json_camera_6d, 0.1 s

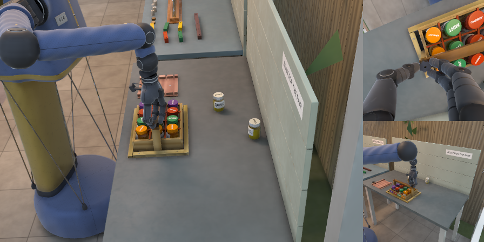R -104 1 1796, 6 81 58, 38 -56 74, 19, tips 0 -20 176, 15 23 178, -15 20 178. Base. Camera 1185, -6 -82 -58
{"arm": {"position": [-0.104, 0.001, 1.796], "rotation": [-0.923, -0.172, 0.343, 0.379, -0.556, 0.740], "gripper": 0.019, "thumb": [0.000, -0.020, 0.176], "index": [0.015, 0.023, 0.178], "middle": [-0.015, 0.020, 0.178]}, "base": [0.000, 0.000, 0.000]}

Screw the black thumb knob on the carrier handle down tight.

{"arm": {"position": [-0.106, 0.000, 1.796], "rotation": [-0.693, -0.385, 0.610, 0.719, -0.435, 0.542], "gripper": 0.004, "thumb": [0.000, -0.001, 0.168], "index": [0.015, 0.006, 0.172], "middle": [-0.015, 0.006, 0.173]}, "base": [0.000, 0.000, 0.000]}
